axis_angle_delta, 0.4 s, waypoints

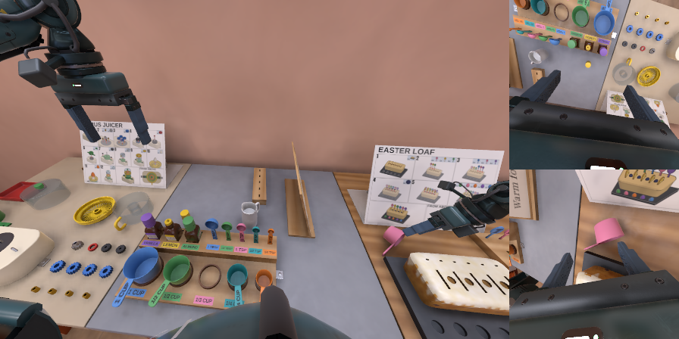R 454 -452 106, 12 45 -88, 38 -84 -38, 78. L 420 332 401, -1 0 -100, 0 100 0, 110. Base. Head 5 38. Camera 115 8 571, 79 7 -61, 9 -100 0

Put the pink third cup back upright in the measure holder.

right position: 0.8 -3.0 -1.6; rotation: 0.43 -0.24 0.87 4.6
left position: 0.0 0.0 0.0; rotation: 0.25 -0.96 0.08 0.7
base: 0.0 0.0 0.0
head: -0.3 0.0
